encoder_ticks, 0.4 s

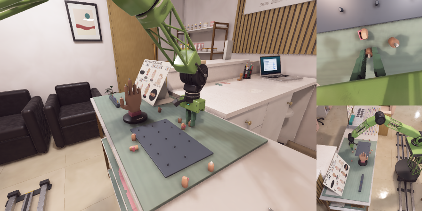R joints 0 57 76 0 47 6, 1032 7 18, 0 0 -100, 10 99 0, 17. Torso joints 690. Base. Camera 525 -340 362, 61 70 -37, 74 -67 -3
2043,2702,2913,2048,2579,2119,17,690,0,0,2048

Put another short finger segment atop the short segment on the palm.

2043,2698,2913,2049,2582,2119,0,690,0,0,2048
